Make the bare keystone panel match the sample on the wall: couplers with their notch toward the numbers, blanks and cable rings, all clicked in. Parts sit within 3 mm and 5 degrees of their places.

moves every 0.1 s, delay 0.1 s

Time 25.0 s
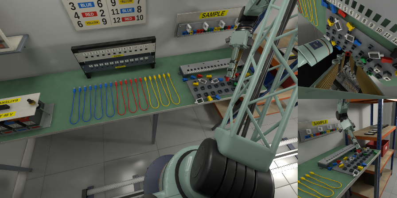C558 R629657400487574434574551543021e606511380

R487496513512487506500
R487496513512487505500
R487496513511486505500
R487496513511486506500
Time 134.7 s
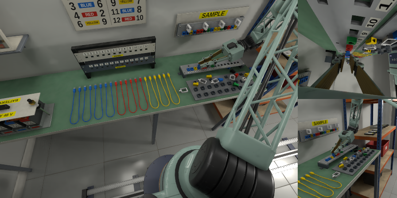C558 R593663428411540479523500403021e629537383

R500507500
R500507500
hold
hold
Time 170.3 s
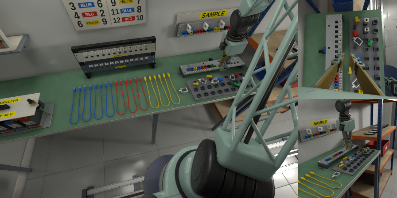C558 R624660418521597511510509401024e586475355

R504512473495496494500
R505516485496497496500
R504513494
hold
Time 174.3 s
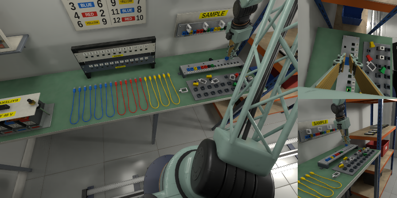C558 R647661448529596505522498402015e594493370

hold
R499500499
hold
hold
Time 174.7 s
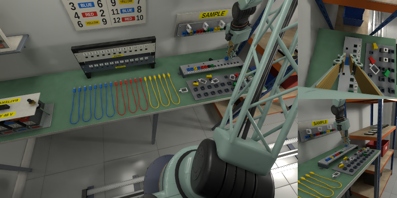C558 R648663450530595507522500402015e594494371

hold
R500504501
R499507501500499501500
R499507500
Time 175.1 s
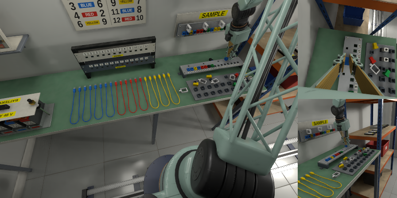C558 R648664450530595506522499403015e594495372

R500504499
R500502500501500500500
hold
hold
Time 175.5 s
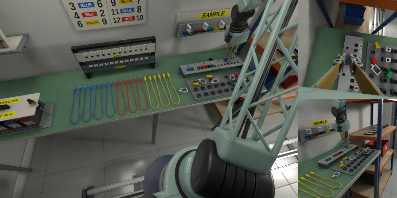C558 R648666450529595507523500403015e595496372

hold
hold
R500500500500500500510
hold
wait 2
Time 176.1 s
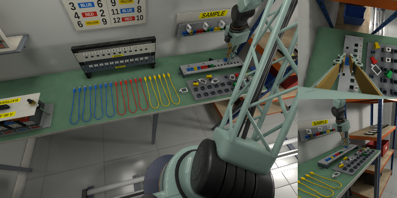C558 R648666450529595507523500403019e595496372

hold
hold
R499495500
R497487499
R491480498500500500505
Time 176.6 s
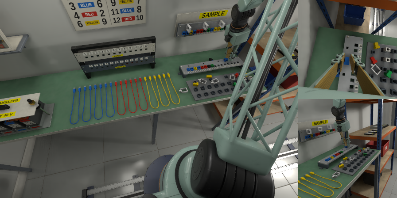C558 R647665450529595507523500403025e595495372

R483478496
R476481495499501500500
R473485494
R479496496
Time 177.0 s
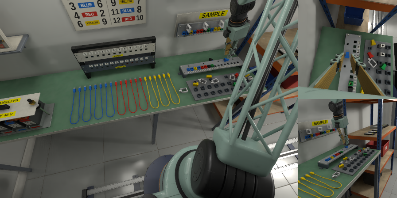C558 R640656448530595507522501403030e590488368

R490507498499500500500
R499512499
R500508500
hold
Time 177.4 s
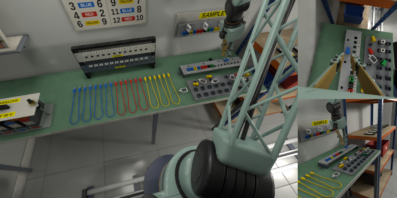C558 R635658447530595506522499403030e586488368

hold
hold
R502505501
R503510502500501500500
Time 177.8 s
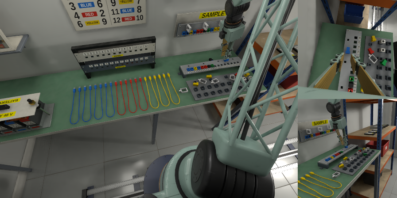C558 R635658447530595506522500403030e586488369

R504514502
R504514501
R504512501
R503509501
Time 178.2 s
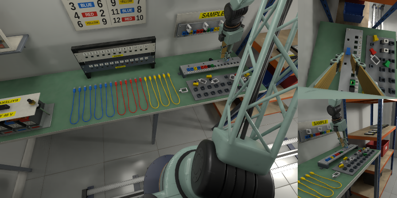C558 R637664448530595506521499402030e588492371

R502506500
hold
hold
R500500500
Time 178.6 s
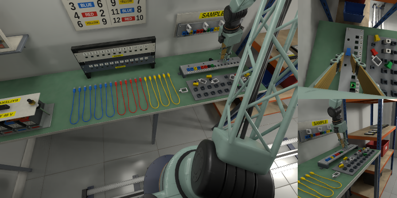C558 R638666448530595506521499402030e589494373

R500501500500500500483
hold
hold
hold
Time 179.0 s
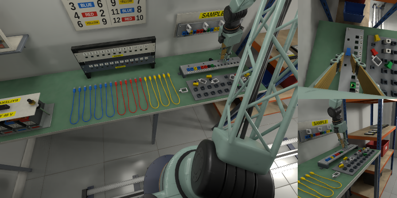C558 R638666448530595506521500402026e589494373

hold
hold
R500498500
R500492499499500504500
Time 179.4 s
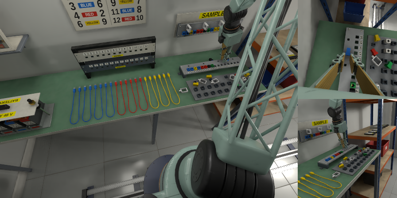C558 R638666448530595506521500402021e589494373

R499486498498500508500
R498487497498500512500
R496491496497500516500
R495494496496500519500
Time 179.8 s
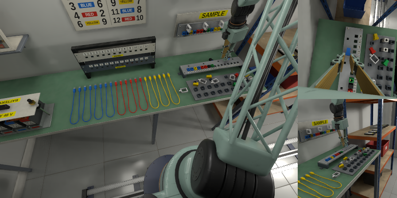C558 R637662447519598503521499402021e592492370

R494495496496500521500
R494496496496500521500
R494497495497500521500
R494497495497500521500
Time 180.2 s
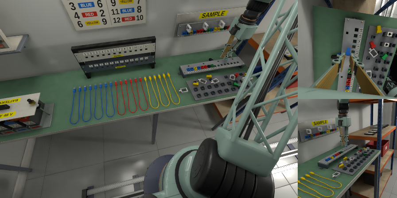C558 R635659445492600497522499402021e602495369

R494497495496500521500
R494497496496500522500
R494498496496500522500
R495498495496500521500
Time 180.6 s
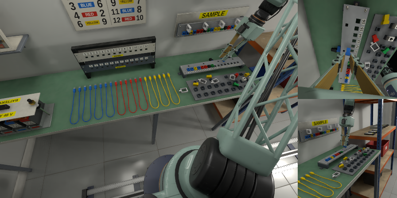C558 R632658443464593491522499403021e615504370

R494498495496500521500
R494498494496500522500
R494499495496501522500
R494499494496501522500
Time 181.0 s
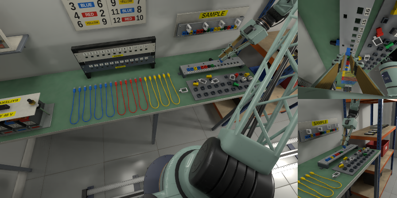C558 R630657440440578485523499403021e627518373

R494499494496500522500
R494500493496500521500
R493501493495500521500
R493504494496500520500
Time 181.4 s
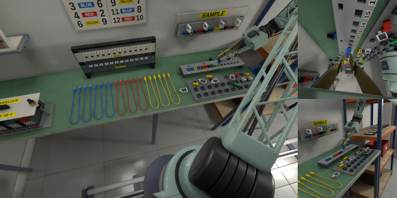C558 R627656437420557481523500403021e637536376

R495509495497500519500
R497509497498501513500
R499505499499501507500
hold
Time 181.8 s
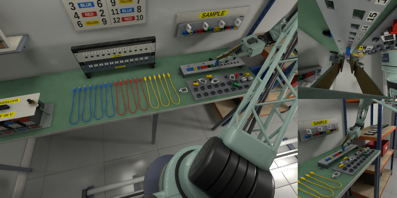C558 R625659436410538479522500403021e644554379

hold
hold
R499503500499500499500
R498505500
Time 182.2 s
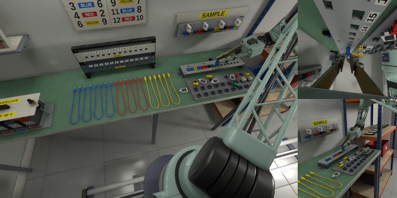C558 R626659436410538479522500403021e645555379

R498506500500499499500
R500507500
R500509500
R500510500
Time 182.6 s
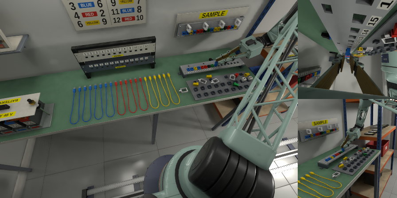C558 R625662436410539478523500403021e644556380

R500511499500501500500
R500510499
R500506500
hold
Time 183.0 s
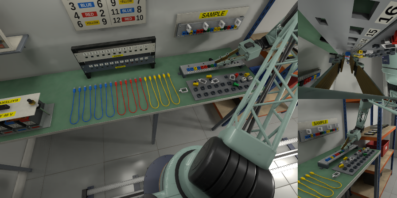C558 R625666436410538479522500403021e645560380

hold
hold
hold
R500500500500500500510
hold
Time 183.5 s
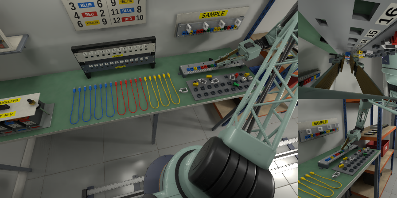C558 R625667436410539479523500403021e645560380

hold
hold
hold
hold
R504497501
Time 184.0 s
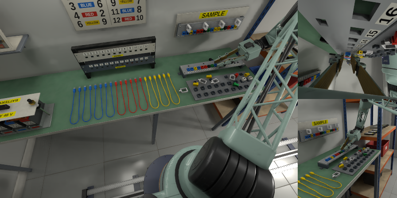C558 R625667436410539479523500403031e645560380

R512491503
R515486497500501500500
R510484485500503500500
R498487474500506499500
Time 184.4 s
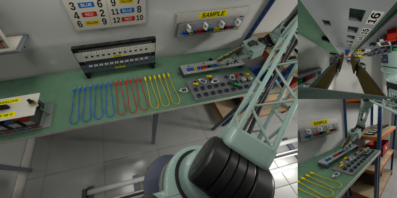C558 R629662435410539480522499402031e646559379

R486495467500507498500
R476501463500508498500
R473503462500508497500
R472503460500509497500
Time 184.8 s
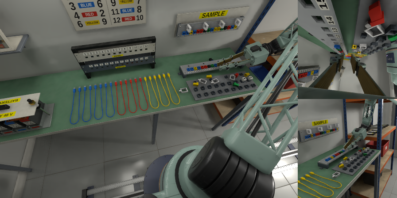C558 R623661420409540491509500400031e648541370

R470504459499509496500
R469505458499509496500
R467506459499508496500
R466508465499507497500
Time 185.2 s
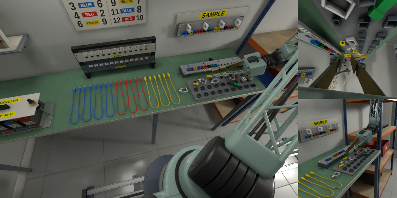C558 R610663403410543506493500400031e648523360

R466510474499505498500
R469511485499503498500
R474511495
R483508499499499499500
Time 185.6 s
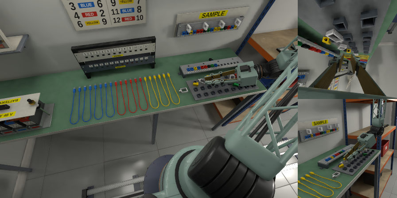C558 R596667393412545515484500401031e647516356

R493505501
hold
hold
hold
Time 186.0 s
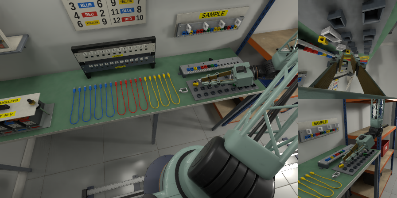C558 R593669393412546513485500401031e645517358

R495502501499501500500
R490505502
R487507502
R487507502
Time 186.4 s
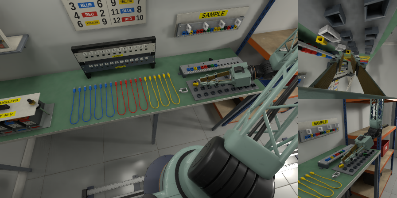C558 R590670394412546514484499401031e644517359

R489506502
R491505502
R495503501
R497501500
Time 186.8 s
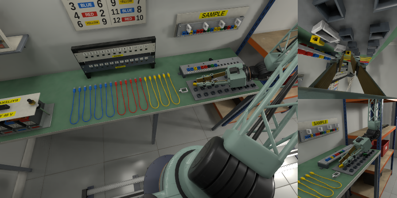C558 R585673395412546514484499401031e642519362

hold
R500500500500500499482
hold
R500500500500500500500
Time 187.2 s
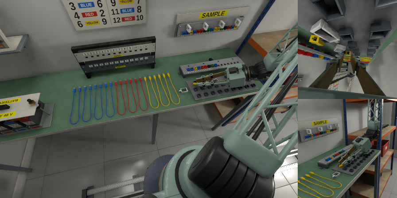C558 R585673395413547514484499401029e641519362

hold
hold
hold
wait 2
R500490500502498499500
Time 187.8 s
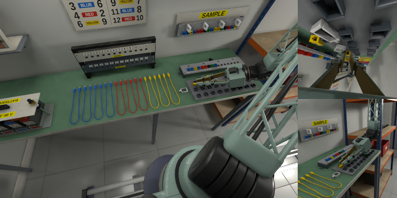C558 R585673395413546514484499401021e641519362

R500481500505496498500
R503478502510493495500
R506482505513491494500
R508486507514490495500
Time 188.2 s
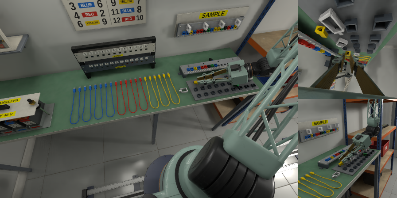C558 R586667395414549513490508401021e638512360

R508489508515489495500
R509491509515489495500
R510493510515489494500
R510495509514489494500
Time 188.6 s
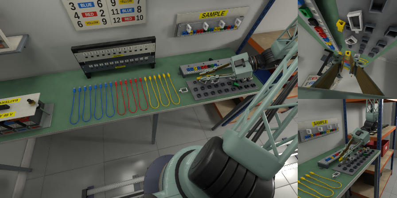C558 R589661398416553510507529405021e634505358

R509496509514489495500
R510496509514488495500
R510497508514488495500
R509497508514488494500
